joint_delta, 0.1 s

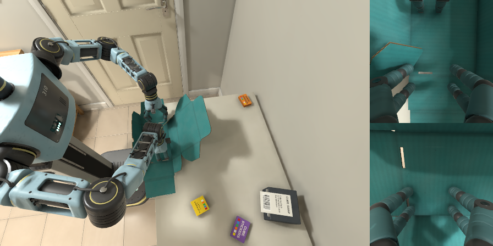R joints 86 23 -116 95 84 -63 -19, 431 -66 817, 0 0 -100, -6 100 0, 58, tips 19 -38 131, 19 36 131, -19 37 131, -19 -38 131. L joints 44 46 -65 108 69 -74 57, 418 109 837, 1 -33 -94, -100 -5 1, 58, tips 18 37 131, 19 -37 131, -19 -37 131, -19 37 131. Torso joints 717. Base. Camera 546 -388 1659, 1 48 -88, 99 -13 -6

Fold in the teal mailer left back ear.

R491495495491497506493506t500498500i500505501m500503500r500501500 L575351426414413380588498t500500500i500501500m500500500r500501500 B500500500
